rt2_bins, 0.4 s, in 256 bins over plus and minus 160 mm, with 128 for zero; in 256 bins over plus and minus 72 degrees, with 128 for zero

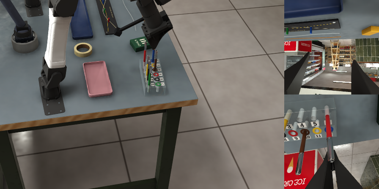R 444 -254 112, 43 -2 -90, 5 100 0, 7. L 284 317 102, 82 -22 -53, 36 92 17, 75. Camera 21 -1374 1025, 24 68 -70, 96 -29 5

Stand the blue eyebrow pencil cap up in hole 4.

0 129 128 141 128 128 128 255 128 128 128 128 128 128 0
